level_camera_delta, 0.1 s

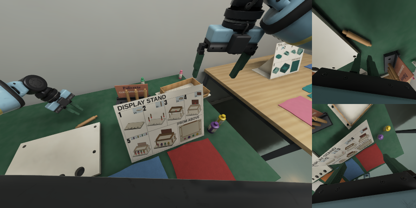R 185 179 293, 0 100 0, 100 0 -2, 110. L -433 459 362, 38 92 7, 39 -23 89, 18. Base. Camera 1373, 0 74 67, 100 0 0

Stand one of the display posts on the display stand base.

R500500500 L500507499498483492500 B500500500
